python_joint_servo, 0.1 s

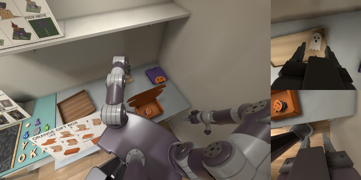R joints 21 4 58 103 52 23 -124, 344 -222 161, 12 28 -95, 81 -58 -6, 45. L joints 29 76 8 49 -1 40 6, 553 460 61, 9 6 -99, 56 -83 0, 67. Torso joints 798. Base. Camera 1 34 858, 44 25 -86, 49 -87 0
right.servo_j([0.359, 0.062, 1.006, 1.800, 0.908, 0.398, -2.164])
right.gripper.move(0.045)
left.servo_j([0.500, 1.321, 0.139, 0.863, -0.015, 0.706, 0.111])
left.gripper.move(0.067)
torso.move(0.798)
base.move(0.000, 0.000, 0.000)

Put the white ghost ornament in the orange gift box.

right.servo_j([0.358, 0.063, 1.005, 1.800, 0.907, 0.398, -2.162])
left.servo_j([0.502, 1.366, 0.129, 0.827, -0.015, 0.709, 0.109])
left.gripper.move(0.058)
